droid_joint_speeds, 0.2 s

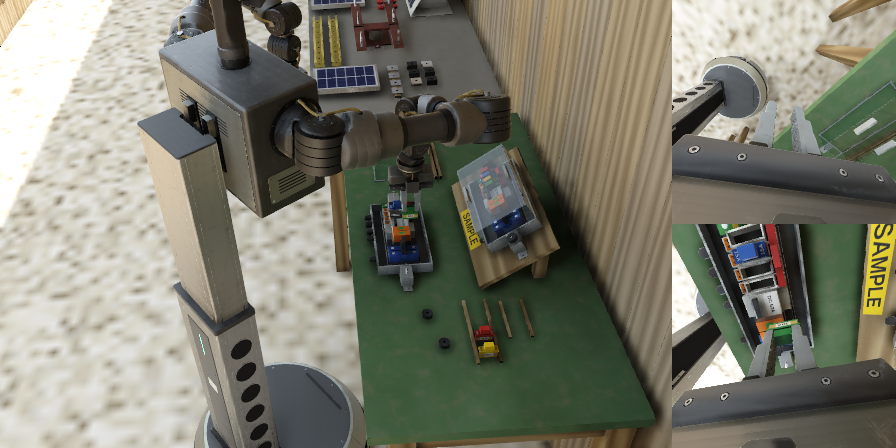R joints 84 20 -111 113 -71 -14 -53, 419 -146 144, 0 0 -100, 81 -58 1, 21. L joints 103 54 -120 128 -70 -6 64, 395 349 229, 0 0 -100, 99 -13 0, 20. Torso joints 922. Base. Camera -591 -1209 1329, 45 62 -65, 78 -62 -5

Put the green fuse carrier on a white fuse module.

[-0.13, -0.51, 0.03, -0.56, 0.07, 0.07, 0.02, 1.00, 0.00, -0.01, 0.00, 0.01, 0.00, 0.00, 0.02, 0.82, 0.000, 0.000, 0.000, 0.00]
